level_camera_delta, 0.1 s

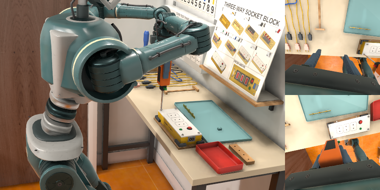R 112 521 1463, 1 100 1, 33 0 -94, 42. L 106 537 1675, 1 100 0, 16 0 -99, 72. Base. Camera 732, 2 39 92, 100 -6 0

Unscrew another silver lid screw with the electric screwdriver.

R501491497500500500487 L501501501500500500500 B500500500
